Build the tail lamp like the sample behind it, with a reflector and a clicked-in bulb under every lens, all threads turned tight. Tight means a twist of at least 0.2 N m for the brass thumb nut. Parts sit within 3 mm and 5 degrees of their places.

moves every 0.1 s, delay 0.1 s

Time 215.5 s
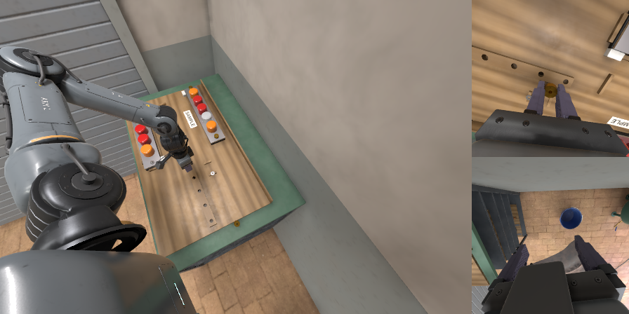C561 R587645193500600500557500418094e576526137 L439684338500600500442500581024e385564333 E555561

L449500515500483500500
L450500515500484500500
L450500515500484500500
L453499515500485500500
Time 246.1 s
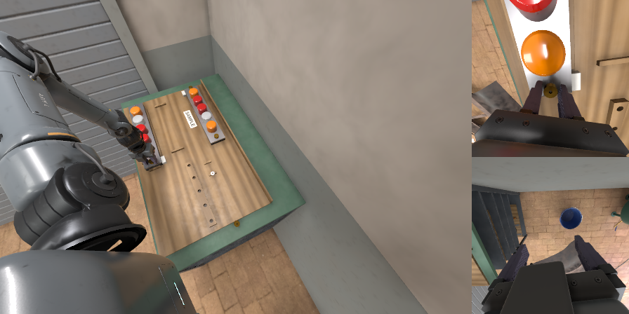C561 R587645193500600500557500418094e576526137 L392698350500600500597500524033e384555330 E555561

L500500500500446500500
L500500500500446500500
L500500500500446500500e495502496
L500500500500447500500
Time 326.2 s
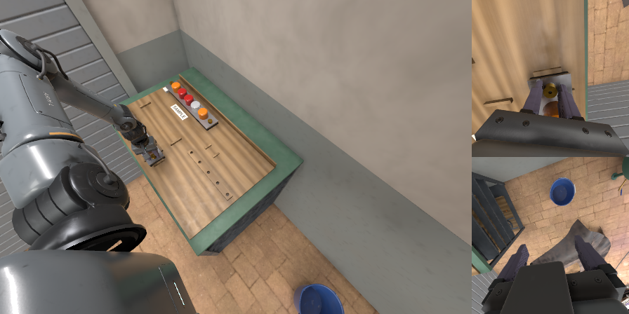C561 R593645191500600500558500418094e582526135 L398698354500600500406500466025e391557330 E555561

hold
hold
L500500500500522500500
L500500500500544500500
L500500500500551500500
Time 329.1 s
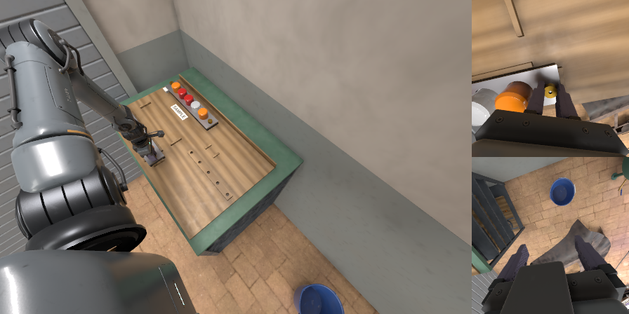C561 R593645191500600500558500418094e582526135 L398698354500600500520500402025e401555336 E555561

L500500500500551500500
L500500500500551500500
L500500500500547500510
L500500500500529500508
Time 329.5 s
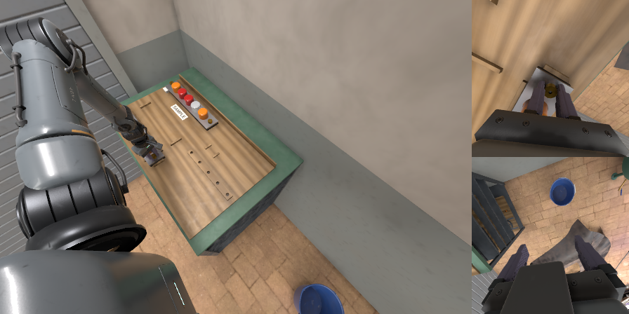C561 R593645191500600500558500418094e582526135 L398698354500600500445500416025e404554337 E555561

L500500500500510500500
hold
hold
hold
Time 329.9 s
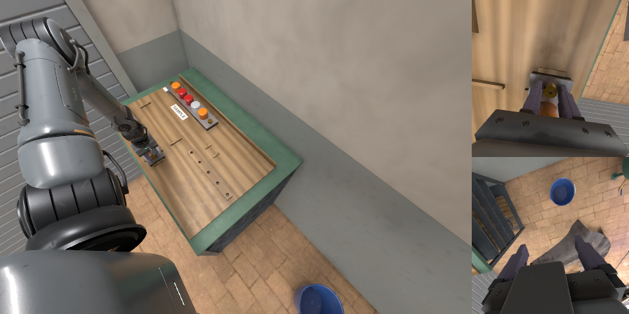C561 R593645191500600500558500418094e582526135 L398698354500600500425500433033e405554338 E555561

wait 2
L500500500500478500500
L500500500500457500500
L500500500500450500500
L500500500500449500500
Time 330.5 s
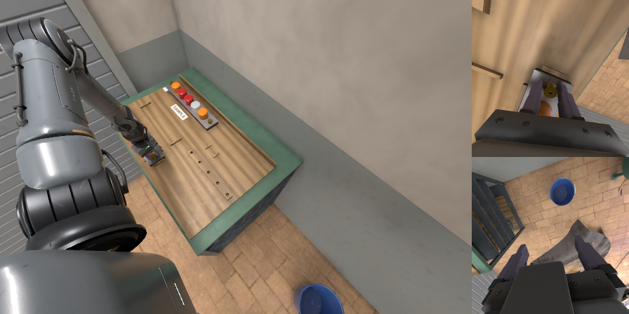C561 R593645191500600500558500418094e582526135 L398698354500600500451500413033e403554337 E555561

L500500500500449500500
L500500500500449500500
L500500500500449500500
L499500500500449500500
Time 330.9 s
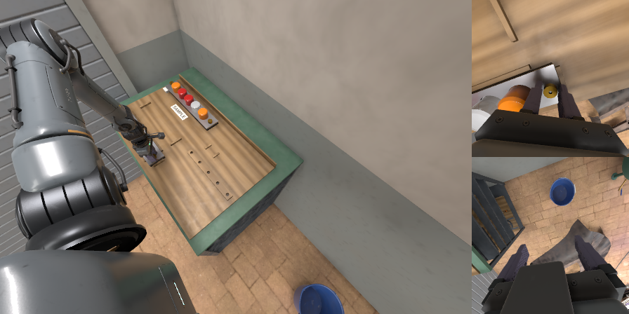C561 R593645191500600500558500418094e582526135 L398698355500600500527500404033e401555336 E555561

L500500500501449500500
L500500500500449500500
L500500500500449500500
L500500500500449500500
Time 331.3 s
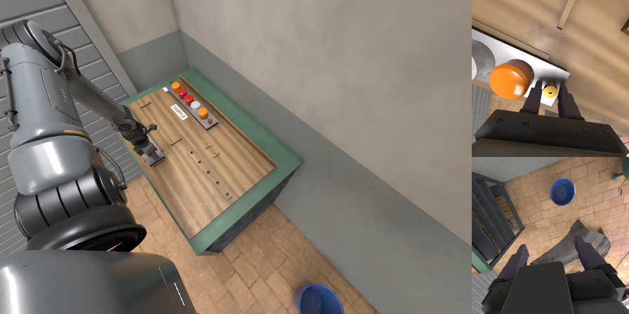C561 R593645191500600500558500418094e582526135 L398698354500600500587500451033e399555335 E555561

L500500499500449500500
L500500500500449500500
L500500500500449500500
L500500500500449500500
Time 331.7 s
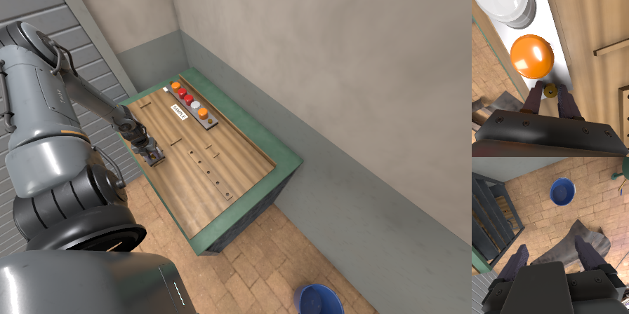C561 R593645191500600500558500418094e582526135 L398698354500600500596500527033e397555333 E555561

L500500500500449500500
L500500500500449500500
L500500500500449500500
L500500500499449500500
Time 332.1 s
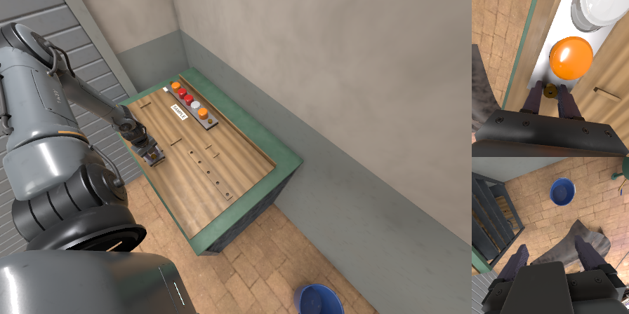C561 R593645191500600500558500418094e582526135 L398698355500600501548499587033e395555332 E555561

L500500500499449500500
L500500500500449500500
L500500500500449500500
L500500500500449500500
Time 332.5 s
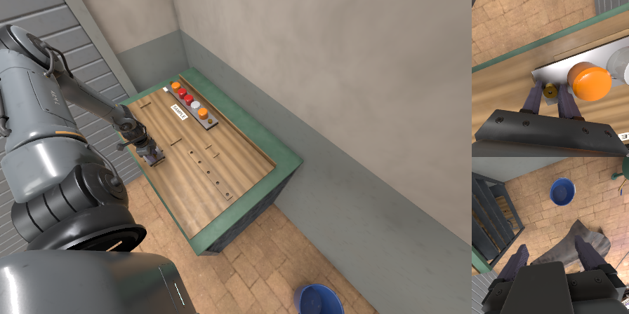C561 R593645191500600500558500418094e582526135 L398698354500600500472500596033e394556332 E555561

L500500500500449500500
L500500500500449500500
L500500500500449500500
L500500500500449500500
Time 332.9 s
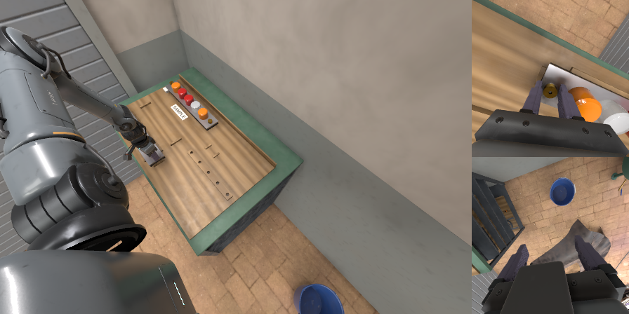C561 R593645191500600500558500418094e582526135 L398698354500600500412500548033e393556331 E555561

L500500500500449500500
L500500500500453500500
L500500500500471500500
L500500500500490500500
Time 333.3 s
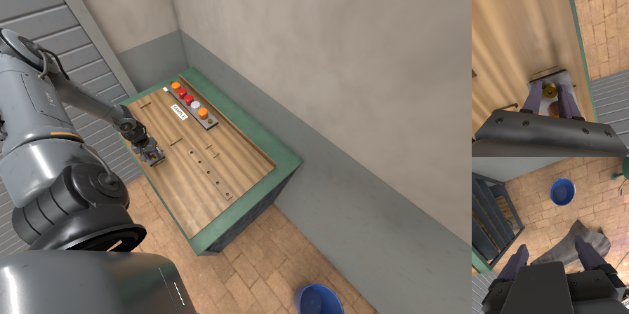C561 R593645191500600500558500418094e582526135 L398698354500600500403500474033e391557330 E555561

hold
L500500500500500500467
hold
hold
hold
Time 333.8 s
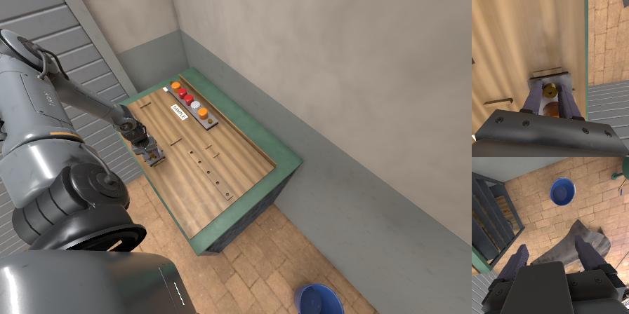C561 R593645191500600500558500418094e582526135 L398698354500600500406500466033e391557330 E555561

hold
hold
hold
hold
L500500500500523500500
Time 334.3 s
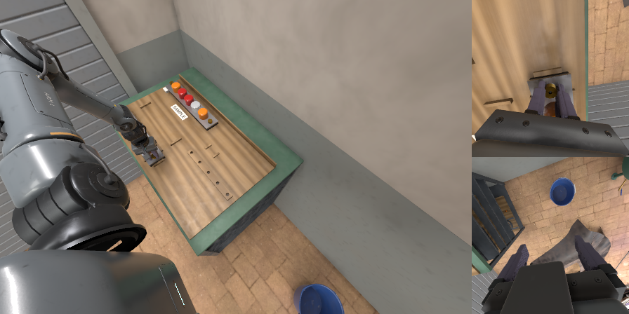C561 R593645191500600500558500418094e582526135 L398698354500600500406500466023e391557330 E555561

L500500500500545500500
L500500500500552500500
L500500500500552500500
L500500500500552500500
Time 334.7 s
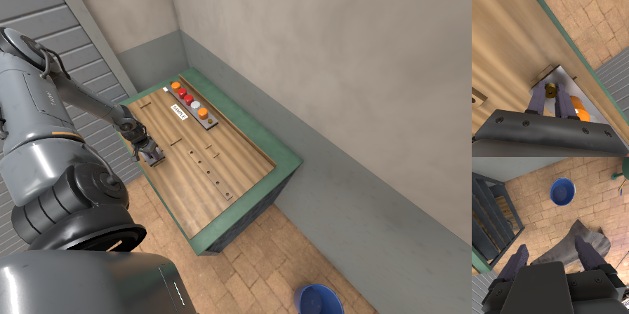C561 R593645191500600500558500418094e582526135 L398698354500600500404500529023e392557330 E555561

L500500500500552500500
L500500500500552500500
L500500500500553500500
L500500500500553500500
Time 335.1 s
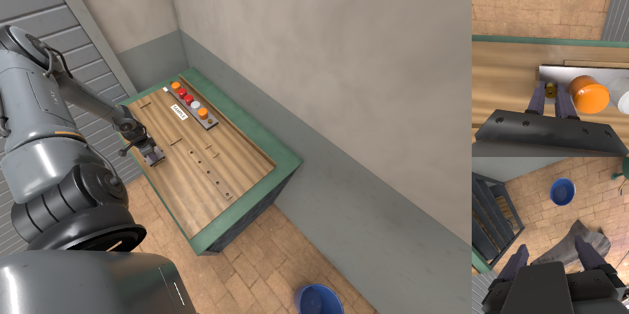C561 R593645191500600500558500418094e582526135 L398698354500600500454500589023e394556331 E555561

L500500500500552500500
L500500500500552500500
L500500500500552500500
L500500500500552500500
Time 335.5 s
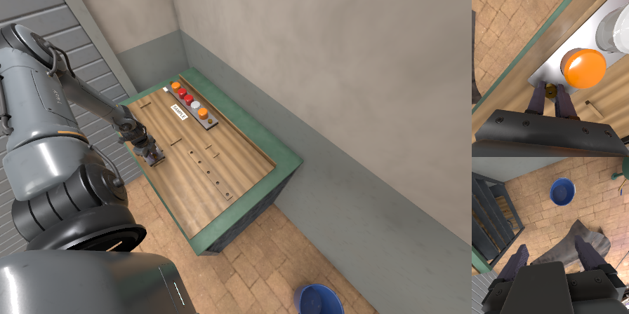C561 R593645191500600500558500418094e582526135 L398698354500600500533500595023e395556332 E555561

L500500500500553500500e500500500
L500499500500553500500
L500499500500553500500
L500500500500553500500
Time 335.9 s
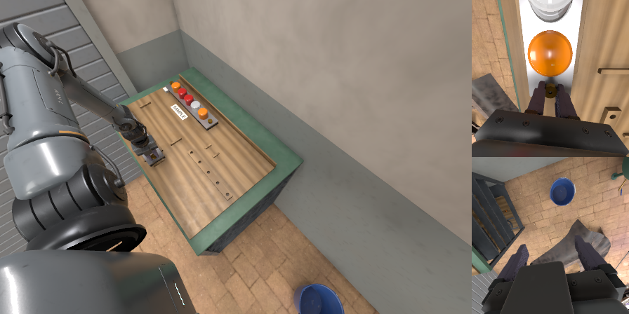C561 R593645191500600500558500418094e582526135 L398698355500600500590500543023e396556333 E555561

L500500500500554500500
L500500500500555500500
L500500500500551500500
L500500500500532500500
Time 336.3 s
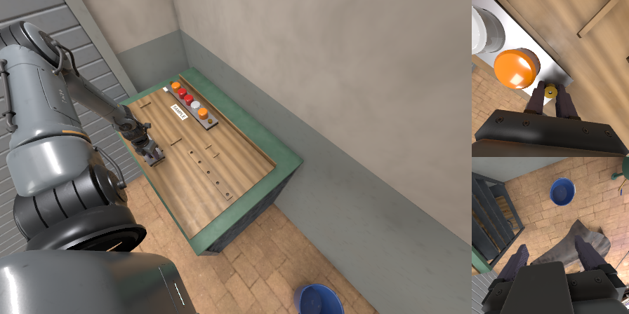C561 R593645191500600500558500418094e582526135 L398698355500600500594500465024e398555334 E555561

hold
hold
hold
L500500499500516500500
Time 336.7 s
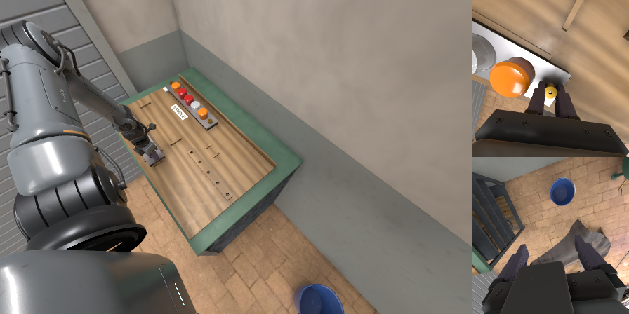C561 R593645191500600500558500418094e582526135 L398698355500600500586500449023e399555334 E555561

L500500499500528500500
L500500500500521500500
hold
hold
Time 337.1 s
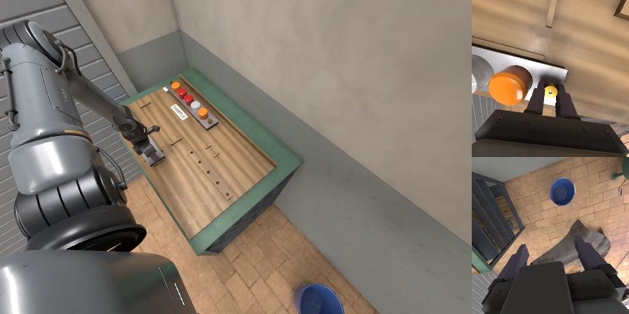C561 R593645191500600500558500418094e582526135 L398698354500600500570500429024e399555335 E555561

L500500500500501500510
L500500500500501500508
hold
hold
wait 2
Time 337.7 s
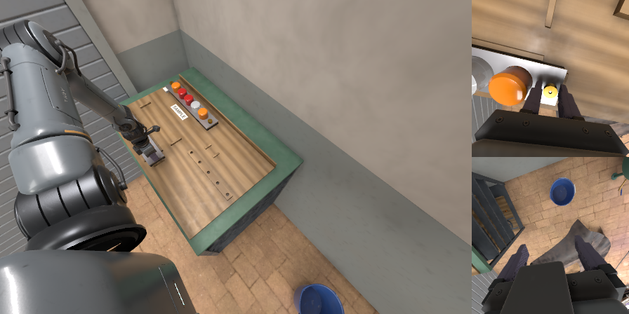C561 R593645191500600500558500418094e582526135 L398698354500600500570500428032e399555335 E555561

L500497500
L500485499
L501472498
L504464492
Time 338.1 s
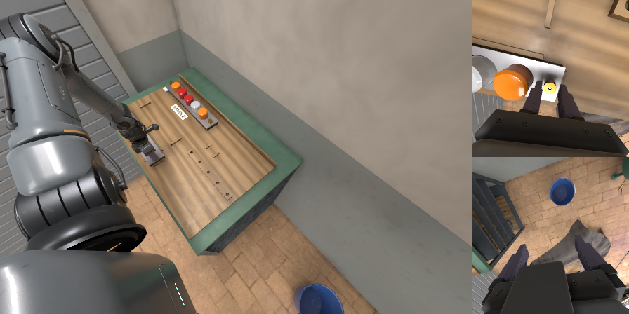C561 R593645191500600500558500418094e582526135 L398694354500600500569500428032e400552335 E555561

L508461485500499499540
L510469479500493500540
L511479477500487500540
L512487474499484500540
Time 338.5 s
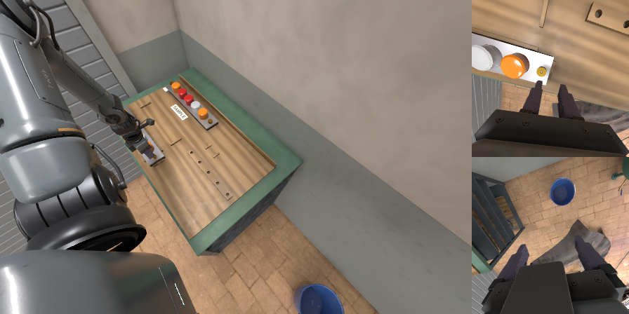C561 R593645191500600500558500418094e582526135 L402679347500600500575501433038e404536331 E555561

L513492473500483500540
L513496472500482500534
L513498472500483499500
L513499475500485499500
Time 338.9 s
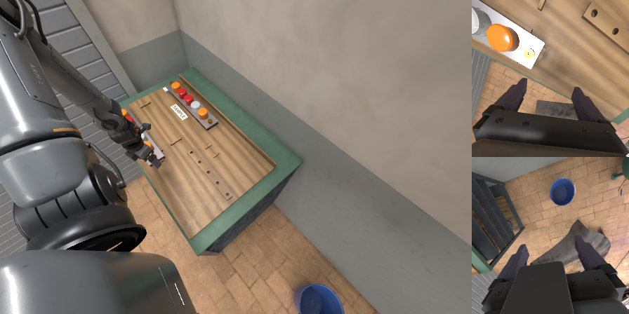C561 R593645191500600500558500418094e582526135 L408676335500600500590500455093e404530328 E555561

L510500479499487500500
L505500487499492500500
L502500496
hold
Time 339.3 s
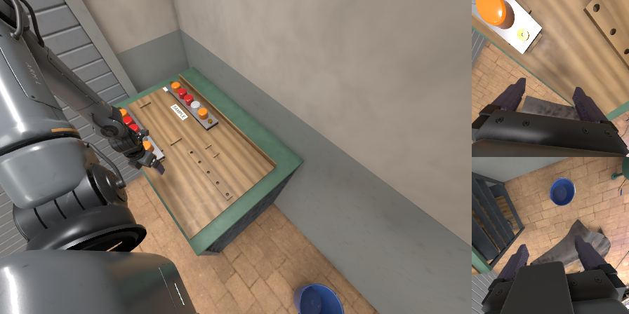C561 R593645191500600500558500418094e582526135 L411675327500600500595500470093e403530328 E555561

L500501500500500500500
hold
L500500500
hold
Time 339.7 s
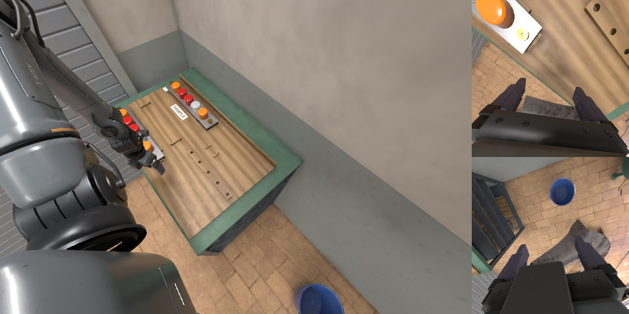C561 R593645191500600500558500418094e582526135 L411676327500600500595500470093e403530328 E555561

hold
hold
hold
hold
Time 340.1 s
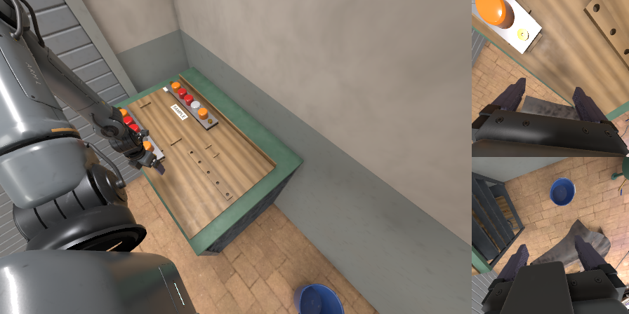C561 R593645191500600500558500418094e582526135 L412675328500600500595500470093e403530328 E555561

hold
hold
hold
hold
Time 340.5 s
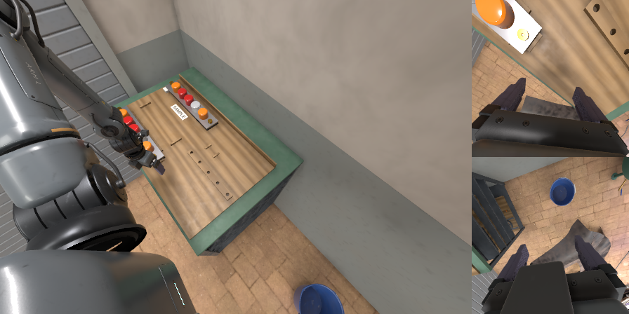C561 R593645191500600500558500418094e582526135 L412675328500600500595500470093e403530328 E555561

done
